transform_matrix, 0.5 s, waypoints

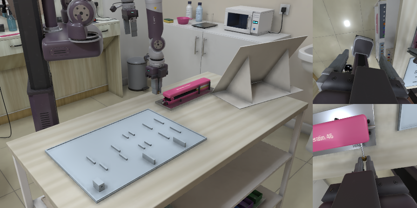R 351 -245 42, -1 0 -100, -92 -38 1, 12. L 333 107 236, 5 -7 -100, 8 -99 7, 94. Base. Camera -70 -1414 572, 30 85 -43, 94 -34 0
right matrix: 0.383 -0.924 -0.008 0.351 -0.924 -0.383 0.003 -0.245 -0.006 0.006 -1.000 0.042; gripper: 0.012
left matrix: 0.996 0.082 0.047 0.333 0.085 -0.994 -0.071 0.107 0.041 0.074 -0.996 0.236; gripper: 0.094
base: 0.000 0.000 0.000

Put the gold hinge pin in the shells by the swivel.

right matrix: 0.382 -0.924 -0.003 0.353 -0.924 -0.382 -0.004 -0.250 0.002 0.004 -1.000 0.042; gripper: 0.000
left matrix: 0.996 0.082 0.047 0.333 0.085 -0.994 -0.070 0.107 0.041 0.074 -0.996 0.236
